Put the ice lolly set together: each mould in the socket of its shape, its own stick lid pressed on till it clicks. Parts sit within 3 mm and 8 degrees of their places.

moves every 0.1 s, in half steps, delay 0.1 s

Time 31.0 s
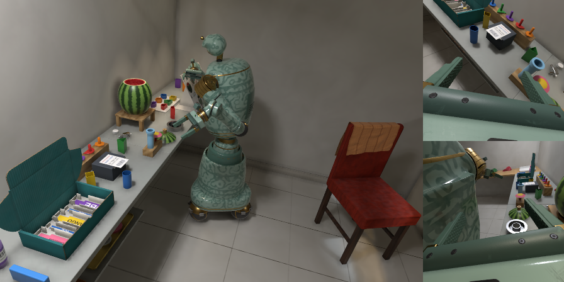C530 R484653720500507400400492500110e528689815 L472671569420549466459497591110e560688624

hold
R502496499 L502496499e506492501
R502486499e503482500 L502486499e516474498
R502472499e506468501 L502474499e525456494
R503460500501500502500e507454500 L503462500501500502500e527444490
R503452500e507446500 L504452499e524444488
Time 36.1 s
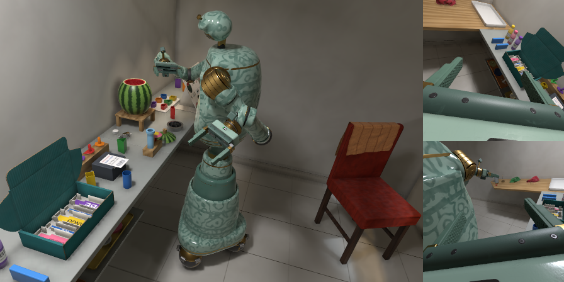C530 R458612604531507405405492469110e479642710 L500629456429541443434488574110e570650538

B499528513
B500522510
B500517508
B500512506
B500506503
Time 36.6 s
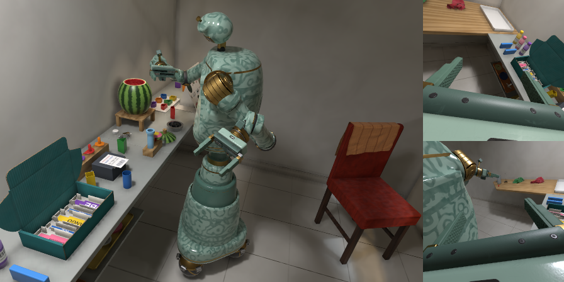C530 R457612588535506406407492465110e473642694 L506629442431541441431488572110e572650525

hold
hold
R482496498493506500460 L481482494499508498460
R461494490487514499460 L461466479498516497460
R444492486482522498468 L439452469495524496460
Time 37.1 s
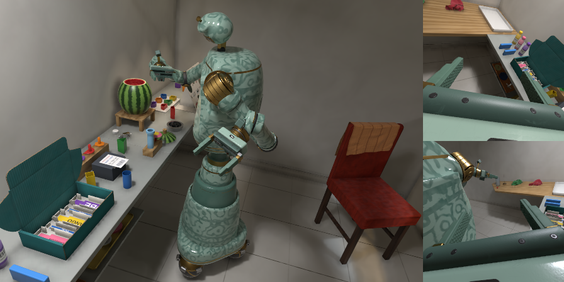C530 R454611587532503405406490468080e473643691 L503626440429542443434489574092e573649521

R431492490479526498500 L426442469494530495478
R426494496476530497500 L418436477494534495500
R424496497476532497500 L414438485494534495500
R424498500479532498500 L411442495495534496500
R423500503480532497500 L406446502495536496500e447456398
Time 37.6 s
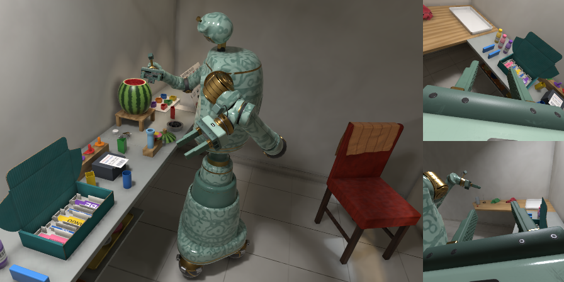C530 R436610585507484402401489495064e476651686 L483611434418543463458496590055e572636490

R423502508481532494500 L406452510495536496500e428470404
R423506513483534493500 L407458517492536496500e427472417
R424510514485536493500 L406468522494536495500
R427514517485534493500 L406474527495534496500
R426518520487534492500 L405484532495534496500
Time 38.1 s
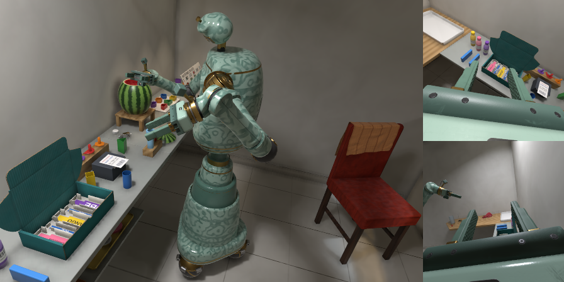C530 R415612588476469408404496527064e480658678 L457600438412547491490502600055e555625466

R427524522489536491500 L405494535496536498500
R430528525492536489500 L404504538496536498500
R431532527494536487500 L406514540497534500500
R435536529494536485500 L407524541500530503500
R439540528496534483500 L413534539502526506500
